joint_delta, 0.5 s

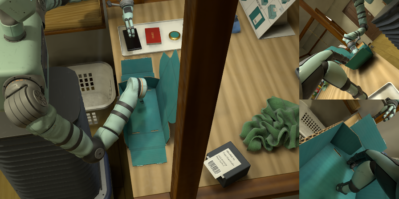R joints 33 12 -39 94 64 -81 -12, 425 40 815, 16 0 -99, 14 99 2, 52, tips 11 7 104, 18 73 106, 3 70 105. L joints 19 59 -9 84 155 -99 -54, 417 319 925, 3 -47 -88, -6 88 -47, 81, tips 13 10 103, 18 -88 105, 3 -90 105. Torso joints 274. Base. Camera 309 -953 2082, 9 60 -79, 99 -17 -1

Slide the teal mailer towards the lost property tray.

R497497498487493514487484t506512500i500498500m500500500 L534466464574417571549490t500491501i500505501m500508500 B500500500
